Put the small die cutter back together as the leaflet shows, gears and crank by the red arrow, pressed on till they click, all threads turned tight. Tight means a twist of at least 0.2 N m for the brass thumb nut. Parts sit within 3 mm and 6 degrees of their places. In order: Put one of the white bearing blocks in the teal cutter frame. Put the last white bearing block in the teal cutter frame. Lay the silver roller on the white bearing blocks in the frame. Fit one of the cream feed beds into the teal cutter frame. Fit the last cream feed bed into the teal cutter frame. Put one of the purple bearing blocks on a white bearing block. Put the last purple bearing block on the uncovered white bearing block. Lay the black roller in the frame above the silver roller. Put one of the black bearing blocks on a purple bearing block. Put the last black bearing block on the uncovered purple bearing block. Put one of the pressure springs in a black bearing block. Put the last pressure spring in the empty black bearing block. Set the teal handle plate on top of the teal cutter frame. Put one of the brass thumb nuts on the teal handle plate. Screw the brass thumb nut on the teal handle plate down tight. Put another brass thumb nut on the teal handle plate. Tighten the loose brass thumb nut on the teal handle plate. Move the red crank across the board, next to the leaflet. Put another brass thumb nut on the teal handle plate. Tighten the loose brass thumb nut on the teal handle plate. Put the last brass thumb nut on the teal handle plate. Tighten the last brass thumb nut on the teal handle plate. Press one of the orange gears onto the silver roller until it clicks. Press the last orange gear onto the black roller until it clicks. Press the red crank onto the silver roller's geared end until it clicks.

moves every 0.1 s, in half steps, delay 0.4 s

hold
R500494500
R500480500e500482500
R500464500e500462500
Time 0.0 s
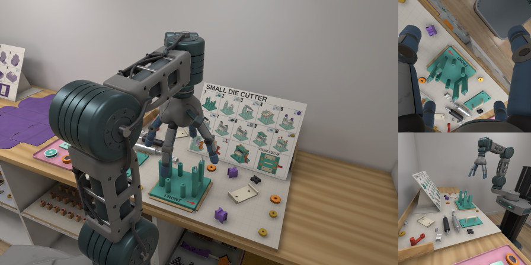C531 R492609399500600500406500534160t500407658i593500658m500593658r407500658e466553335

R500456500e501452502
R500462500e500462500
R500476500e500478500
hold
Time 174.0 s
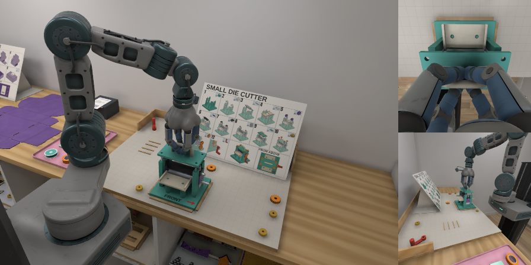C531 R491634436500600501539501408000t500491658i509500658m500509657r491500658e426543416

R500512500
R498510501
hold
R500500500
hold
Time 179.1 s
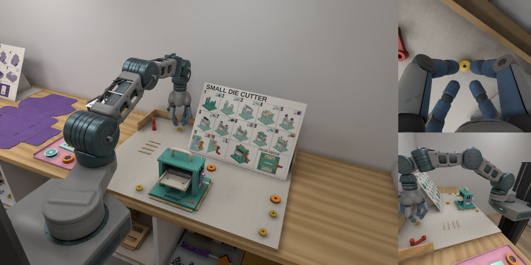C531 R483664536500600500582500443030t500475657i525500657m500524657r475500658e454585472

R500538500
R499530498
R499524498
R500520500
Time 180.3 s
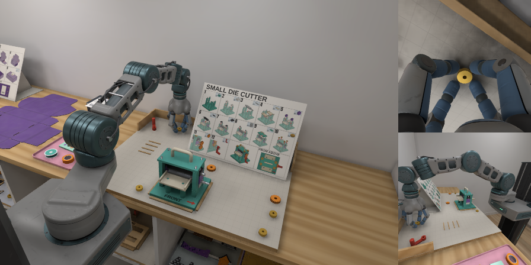C531 R483674536500600500582500443030t500475657i524500657m500524657r475500658e455588473

Rt500507496i488500494m500488494r512500494
Rt500510494i482500490m500482490r517500491
Ri483500491m500483491r516500492
Rt500509496i484500492
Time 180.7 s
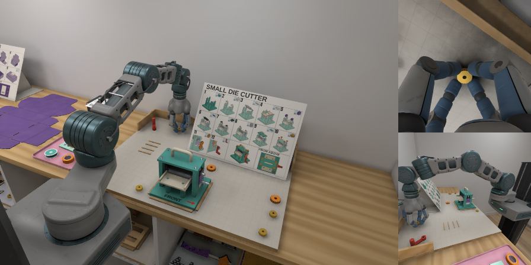C531 R483673536500600500582500443022t500480657i520500658m500520658r479500658e455588473

R500492500m500484492
R500482500
R500468500
R500458500
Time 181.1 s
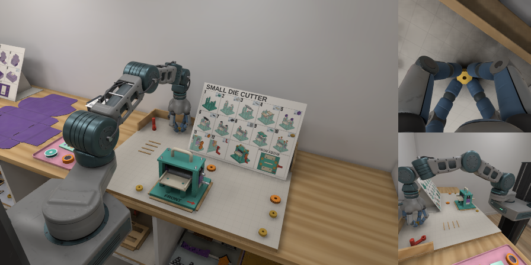C531 R483674536500600500582500443018t500481656i519500656m500519656r481500656e455588473

R502460499
R502468499
R500482500
hold
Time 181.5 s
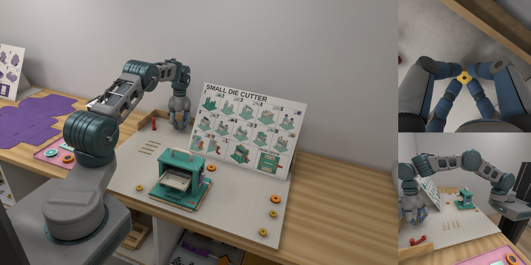C531 R483669536500600500582500443018t500481656i519500656m500518656r481500656e454587472

hold
hold
hold
R497482482500496500500
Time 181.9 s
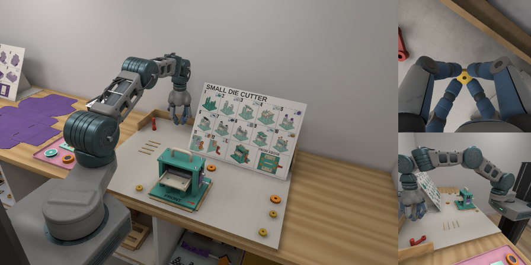C531 R483664536500600500582500443018t500481656i519500656m500518656r481500656e454584471

R492460464500494500500e477452475
R486430443500492500500
R482414427499488498500
R480408414499486498500
R477410406498486501500
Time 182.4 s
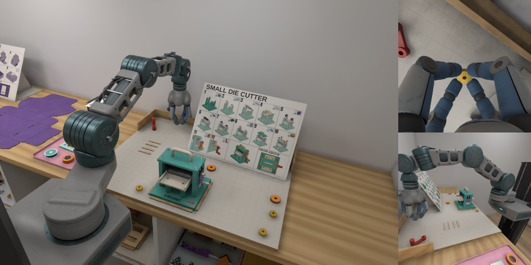C531 R483662534500600500583500444018t500481656i519500656m500518656r481500656e454582471

R476422397498486501500
R474436388497486500500
R471452381497486500500
R470468376497486500500
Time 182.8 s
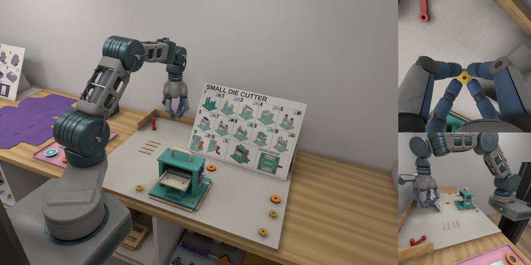C531 R479644518501600501587500451018t500481656i519500656m500518656r481500656e446565459

R471484371496486501500
R470492369496486501500
R469498370497486500500
R470500372497486500500
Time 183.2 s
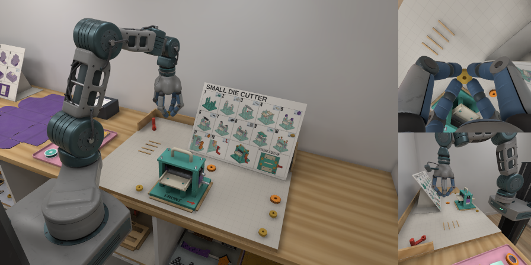C531 R474632495501600501592500460018t500481656i519500656m500518656r481500656e435550439

R470500372497486500500
R475500373496486501500m501484492r514500493
R504500382497486502500m501484492e442510470
R537502397498486501500m501484492e475508503
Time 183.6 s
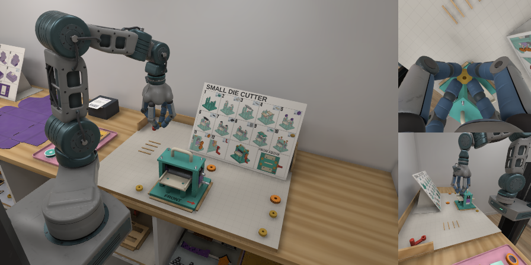C531 R467631468502600501595499470018t500481656i519500656m500518656r481500656e421544420

R556510428497490500500m501484492
R556520458496492501500m501484492
R535528480m501484492
R515528494m501484492
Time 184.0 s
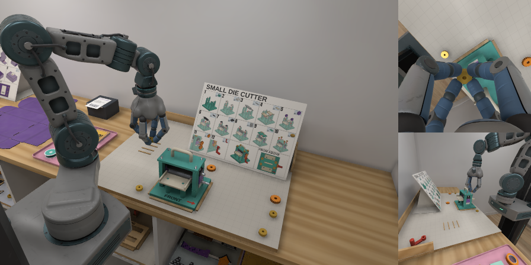C531 R465631443501600502598499480018t500481656i518500656m500518656r481500656e406545407

R502516499m501484492
Rm502484492
R500500500m502484492
Rm502484492
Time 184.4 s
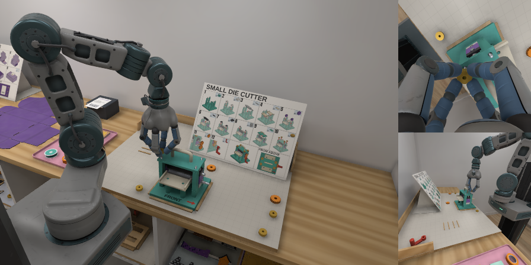C531 R474636435500600500599500485018t500481656i518500656m500518656r481500656e410544411

Rm502484492
R500502500m502484492
R501504502m502484492
R501506502m502484492
R501508502m502484492
R500506500m502484492
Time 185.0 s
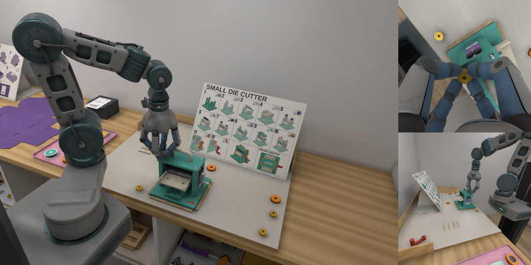C531 R474637435501600500599499485018t500481656i518500656m500518656r481500656e411544412

Rm502484492
Rm502484491
R500500500m502484491
Rm502484491
